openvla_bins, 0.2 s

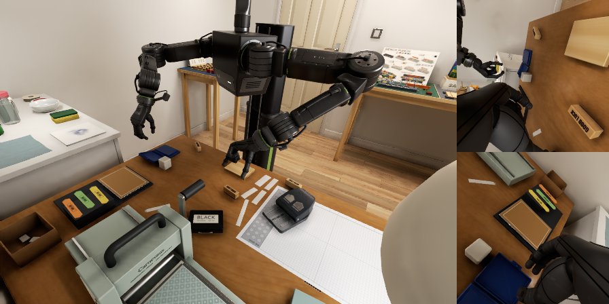R -311 -71 847, 11 71 69, -56 62 -55, 26, tips 13 20 104, 20 59 105, 5 59 105, -8 34 56, -18 33 50. L 17 53 691, -43 90 7, 72 39 -58, 48, tips 13 2 105, 12 -81 105, 5 -37 63, -8 -34 55, -18 -33 50. Base. Camera 520, 4 -85 -53

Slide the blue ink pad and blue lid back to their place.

128 128 128 128 128 128 82 128 128 128 128 128 128 128 128 128 128 128 128 128 128 128 128 127 126 128 128 128 150 128 128 128 128 128 128 128 128 128 128 128 128 128 128 128 128 128 128
